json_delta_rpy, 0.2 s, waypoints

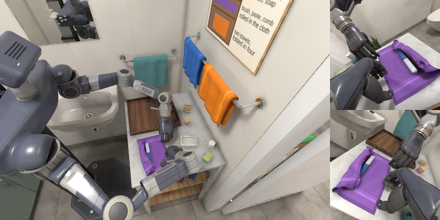R 525 -183 51, -21 0 -98, -1 100 0, 44, tips 15 17 125, 21 76 125, 4 76 125, -12 77 122, -28 78 109. L 517 -28 53, -19 0 -98, -2 100 0, 44, tips 15 -18 124, 21 -76 125, 4 -76 125, -12 -76 122, -27 -79 109. Base. Camera 429 -530 850, 15 66 -74, 97 -23 -1

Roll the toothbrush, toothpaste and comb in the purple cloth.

{"right": {"position": {"x": -0.3, "y": 0.0, "z": 0.1}, "rotation": {"roll": 0.1, "pitch": 0.1, "yaw": 0.0}, "thumb": {"thumb_x": 0.0, "thumb_y": 0.3, "thumb_z": -0.2}, "index": {"index_x": -0.1, "index_y": -0.5, "index_z": 0.1}, "middle": {"middle_x": -0.3, "middle_y": -0.2, "middle_z": 0.0}, "ring": {"ring_x": 0.1, "ring_y": -0.2, "ring_z": 0.0}, "little": {"little_x": 0.1, "little_y": 0.1, "little_z": -0.1}}, "left": {"position": {"x": 3.7, "y": 2.2, "z": -1.3}, "rotation": {"roll": 0.3, "pitch": 0.9, "yaw": -0.4}, "thumb": {"thumb_x": -0.1, "thumb_y": 0.0, "thumb_z": 0.0}, "middle": {"middle_x": -0.2, "middle_y": 0.0, "middle_z": -0.3}, "ring": {"ring_x": 0.0, "ring_y": -0.1, "ring_z": 0.0}, "little": {"little_x": 0.1, "little_y": -0.1, "little_z": 0.0}}}
